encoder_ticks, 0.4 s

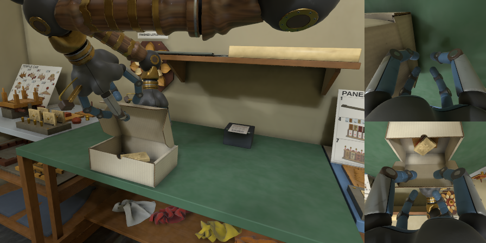R joints 28 69 -109 127 20 -99 57, 604 3 221, 68 -1 -73, 54 69 48, 66, tips 0 -43 178, 42 0 179, 0 43 179, -43 -2 178. L joints 5 80 -121 46 119 -65 -103, 786 9 67, -18 -13 -98, 70 68 -22, 44, tips 0 32 179, 34 -1 179, 0 -32 179, -32 0 179. Torso joints 413. Base. Camera 94 -395 360, 89 36 -27, 39 -92 4
2370,2837,810,3498,2280,927,2693,66,0,-43,178,42,0,179,0,43,179,-43,-2,178,2109,2961,676,2566,3398,1307,878,44,0,32,179,34,-1,179,0,-32,179,-32,0,179,413,0,0,2048

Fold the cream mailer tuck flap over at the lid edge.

2372,2866,973,3435,2558,939,2575,70,0,-45,179,46,0,179,0,45,179,-45,-1,179,2110,2962,676,2569,3397,1308,880,44,0,32,179,33,-1,180,0,-31,179,-32,0,179,413,0,0,2048
